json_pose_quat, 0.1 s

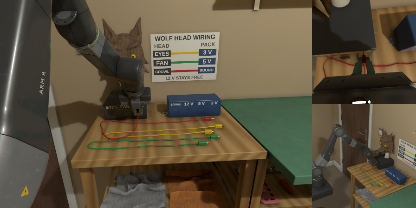R 665 -156 45, 51 -1 -86, -1 -100 0, 12. Camera -74 -206 347, 94 -3 -34, -4 -100 -3
{"arm": {"position": [0.665, -0.156, 0.045], "rotation": [0.004, 0.964, -0.006, 0.266], "gripper": 0.012}}

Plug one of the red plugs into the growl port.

{"arm": {"position": [0.673, -0.156, 0.045], "rotation": [0.004, 0.963, -0.006, 0.268], "gripper": 0.000}}
